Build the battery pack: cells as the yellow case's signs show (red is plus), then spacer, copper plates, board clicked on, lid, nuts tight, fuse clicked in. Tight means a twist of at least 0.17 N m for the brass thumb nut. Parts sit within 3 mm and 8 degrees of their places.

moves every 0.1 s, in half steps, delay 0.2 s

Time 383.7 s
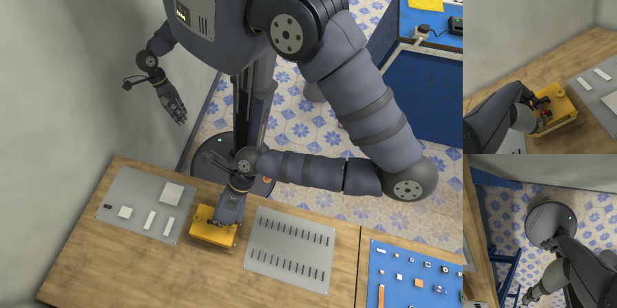C564 R449694380561537430479593531096t515488623i521606624m504606625r487607622l472604602e472629467 L488684288480598506529500596004t515467624i516440625m507456574r490460566l478462559e578608289

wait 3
L498500498i500498500
Li500498501
hold
Li499497501
hold
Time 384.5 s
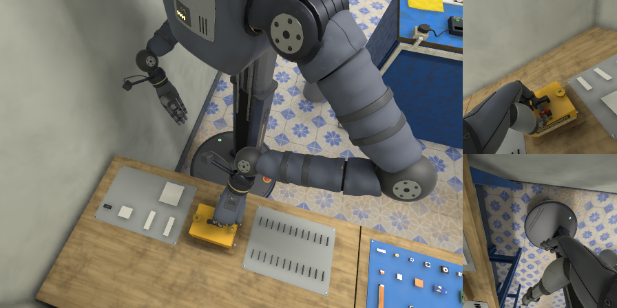C564 R449694380561537430479593531096t515488623i521606624m504606625r487607622l472604602e472629467 L487684288480598506529500596003t515467624i516441625m507456574r490460566l478462559e577608289

Lt500496500i500503500
Li501505500
Lt500495500i501505500
Lt500496500i501506500
Lt500498499i500504499
Lt501491496i502511495m500500498r500500498l501499499
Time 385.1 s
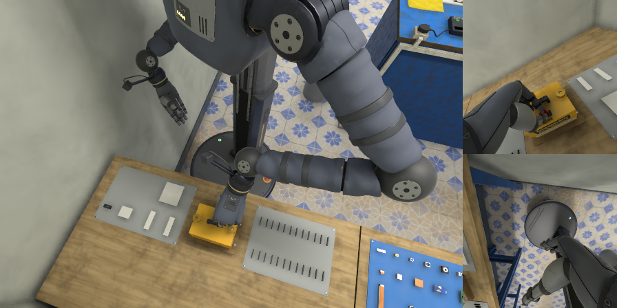C564 R449694380561537430479593531096t515488623i521606624m504606625r487607622l472604602e472629467 L487684288480598506529500596000t515463625i516445626m507456574r490460566l478462559e577608289

Lt502483493i503517492m500500497r500500497l501499497
Lt502480492i503517491m500500497r500500497
Lt502480493i503518492m500500497r500500497l501500497
Lm500500497r500500497
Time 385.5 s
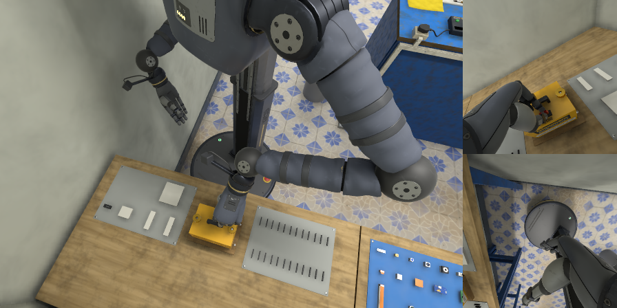C564 R449694380561537430479593531096t515488623i521606624m504606625r487607622l472604602e472629467 L487684288480598506529500596000t515462624i517447625m507456572r490460564l479461557e577608289

Lm500500497r500500497l500500498
Li499519491m500500497r500500497l500500498
hold
Lt501482493m500500497r500499497l500499498
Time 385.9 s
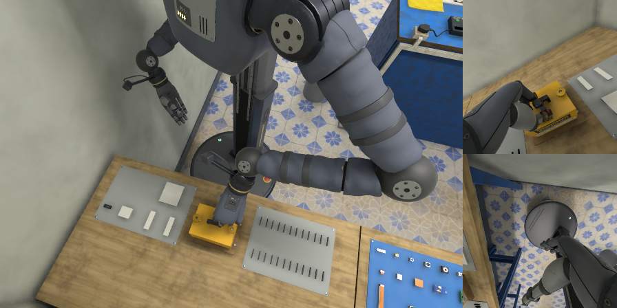C564 R449694380561537430479593531096t515488623i521606624m504606625r487607622l472604602e472629467 L488684288480598506529500596000t516461624i520447626m507456568r490460560l479461554e577608289

hold
Lt502478490i501523488m500500497
L496498501500496500500t504469484i504532481m500499498r500499499l500499499
L496498503500494500500t505467483i505533480
